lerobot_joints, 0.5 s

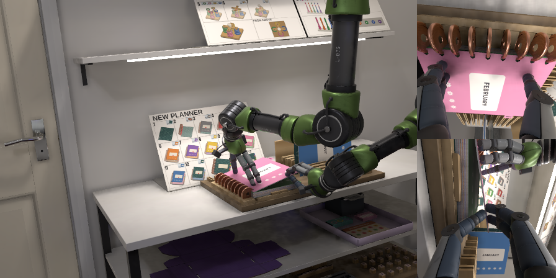R joints -81 7 64 -55 -71 87, 368 194 860, 99 15 2, -4 16 99, 0, tips 0 -8 144, 12 5 145, -12 6 146. L joints 22 -2 100 29 -67 156, 489 298 853, -2 -26 -97, 100 -5 -1, 126, tips 0 76 145, 12 -75 146, -12 -74 146. Torso joints 696. Base. Camera -796 1016 1295, 89 -41 -21, -43 -90 -8
{"right_j1.pos": -80.8, "right_j2.pos": 7.1, "right_j3.pos": 64.2, "right_j4.pos": -55.1, "right_j5.pos": -70.7, "right_j6.pos": 86.8, "right_grip.pos": 0, "right_thumb_x.pos": 0.0, "right_thumb_y.pos": -7.6, "right_thumb_z.pos": 144.4, "right_index_x.pos": 11.5, "right_index_y.pos": 5.2, "right_index_z.pos": 145.4, "right_middle_x.pos": -11.5, "right_middle_y.pos": 5.5, "right_middle_z.pos": 145.7, "left_j1.pos": 21.9, "left_j2.pos": -2.1, "left_j3.pos": 99.7, "left_j4.pos": 29.0, "left_j5.pos": -66.8, "left_j6.pos": 156.4, "left_grip.pos": 100, "left_thumb_x.pos": 0.0, "left_thumb_y.pos": 75.6, "left_thumb_z.pos": 145.2, "left_index_x.pos": 11.5, "left_index_y.pos": -75.1, "left_index_z.pos": 146.1, "left_middle_x.pos": -11.5, "left_middle_y.pos": -74.3, "left_middle_z.pos": 146.3, "t1.pos": 696.5, "forward.pos": 0.0, "left.pos": 0.0, "turn_left.pos": 0.0}

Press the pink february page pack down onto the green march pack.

{"right_j1.pos": -80.8, "right_j2.pos": 7.1, "right_j3.pos": 64.3, "right_j4.pos": -55.0, "right_j5.pos": -70.7, "right_j6.pos": 86.8, "right_grip.pos": 2, "right_thumb_x.pos": 0.0, "right_thumb_y.pos": -11.0, "right_thumb_z.pos": 144.8, "right_index_x.pos": 11.5, "right_index_y.pos": 8.5, "right_index_z.pos": 145.8, "right_middle_x.pos": -11.5, "right_middle_y.pos": 8.9, "right_middle_z.pos": 145.9, "left_j1.pos": 21.8, "left_j2.pos": -1.9, "left_j3.pos": 99.2, "left_j4.pos": 28.9, "left_j5.pos": -66.7, "left_j6.pos": 156.4, "left_grip.pos": 100, "left_thumb_x.pos": 0.0, "left_thumb_y.pos": 74.6, "left_thumb_z.pos": 146.2, "left_index_x.pos": 11.5, "left_index_y.pos": -73.3, "left_index_z.pos": 146.5, "left_middle_x.pos": -11.5, "left_middle_y.pos": -73.5, "left_middle_z.pos": 146.3, "t1.pos": 696.3, "forward.pos": 0.0, "left.pos": -0.1, "turn_left.pos": 0.0}
